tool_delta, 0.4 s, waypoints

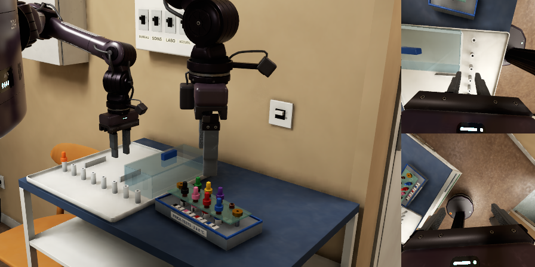R 16 265 700, 0 100 0, 5 0 -100, 110. L -226 481 1276, 0 100 -1, -65 0 -76, 32. Base. Camera 620, 1 31 95, 100 -2 0

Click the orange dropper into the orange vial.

R500500500500500500500 L350510511500500499500 B500500500
